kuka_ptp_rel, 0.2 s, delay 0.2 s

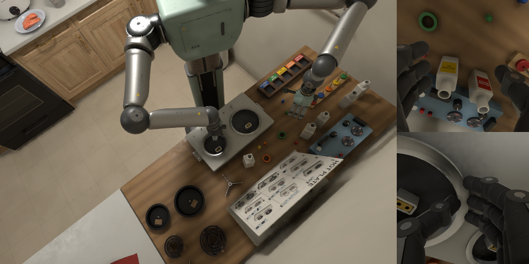R joints 85 22 -117 113 -60 -6 20, 354 -56 102, -16 8 -98, -91 37 18, 5, tips 0 -11 144, 23 9 146, 0 12 146, -23 7 146. L joints 95 70 -111 124 -75 -8 101, 393 344 185, 0 0 -100, -75 66 0, 73, tips 0 46 145, 23 -45 147, 0 -45 147, -23 -45 147. Torso joints 918. Base. Camera 826 -130 1204, -41 -1 -91, 26 96 -13

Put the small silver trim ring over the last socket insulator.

R: PTP_REL {A1 -0.13, A2 -0.59, A3 -0.11, A4 -0.44, A5 -0.30, A6 -0.09, A7 0.30}
R: GRIP(0.0)
L: PTP_REL {A1 -0.01, A2 0.02, A3 0.00, A4 -0.03, A5 0.01, A6 0.01, A7 -0.05}
L: GRIP(74.3)
